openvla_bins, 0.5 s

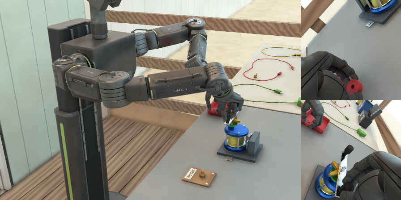R 255 52 1256, 4 89 46, 73 -34 60, 10, tips 12 27 104, 20 49 105, 5 50 105, -9 36 47, -18 35 42. L 265 40 1581, 3 91 40, -83 -20 51, 18, tips 13 -24 104, 20 -55 105, 5 -55 105, -8 -33 50, -18 -34 45. Base. Camera 720, -3 -92 -40

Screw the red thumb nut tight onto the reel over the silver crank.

128 128 128 128 128 128 33 127 118 131 129 133 130 128 134 131 128 128 128 128 128 128 128 114 100 127 120 123 13 128 128 128 128 128 128 128 128 128 128 127 126 128 127 127 128 128 128
